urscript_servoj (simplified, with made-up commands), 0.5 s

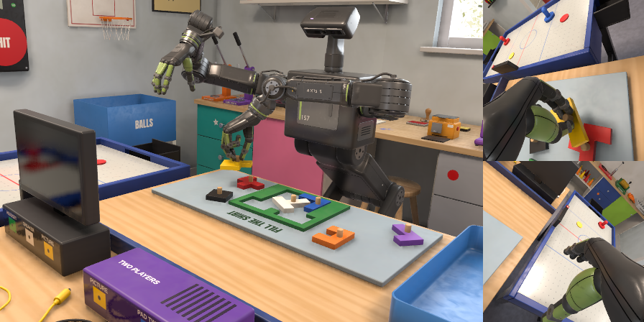R joints 104 49 -67 98 -104 98 -135, 515 -237 262, 0 0 -100, 100 0 0, 96, tips 15 -12 123, 21 106 124, 4 106 125, -13 107 122, -28 104 102. L joints 102 29 -95 98 92 -55 14, 491 -4 97, -2 2 -100, -55 84 2, 6, tips 15 -35 125, 24 -57 126, 7 -56 126, -10 -41 62, -21 -40 56. Torso joints 238. Base. Camera 1426 848 436, -72 -64 -27, -67 74 4
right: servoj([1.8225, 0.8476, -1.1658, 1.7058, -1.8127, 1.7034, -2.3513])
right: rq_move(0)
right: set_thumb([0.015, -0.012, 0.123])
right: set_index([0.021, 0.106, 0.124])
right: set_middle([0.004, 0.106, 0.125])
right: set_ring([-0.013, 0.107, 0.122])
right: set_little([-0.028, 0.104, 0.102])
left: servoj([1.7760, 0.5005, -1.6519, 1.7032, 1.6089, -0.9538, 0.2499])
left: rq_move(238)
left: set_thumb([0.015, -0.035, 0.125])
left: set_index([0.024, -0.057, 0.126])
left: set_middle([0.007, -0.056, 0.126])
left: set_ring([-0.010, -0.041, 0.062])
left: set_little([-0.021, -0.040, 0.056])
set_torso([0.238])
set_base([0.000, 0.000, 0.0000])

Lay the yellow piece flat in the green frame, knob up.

right: servoj([1.8213, 0.8480, -1.1666, 1.7062, -1.8137, 1.7023, -2.3514])
left: servoj([1.8980, 0.5634, -1.7845, 1.8051, 1.2984, -1.1568, 1.0527])
left: rq_move(255)
left: set_thumb([0.015, -0.038, 0.124])
left: set_index([0.024, -0.056, 0.125])
left: set_middle([0.007, -0.053, 0.125])
left: set_little([-0.021, -0.039, 0.056])
set_base([0.000, 0.000, -0.0001])
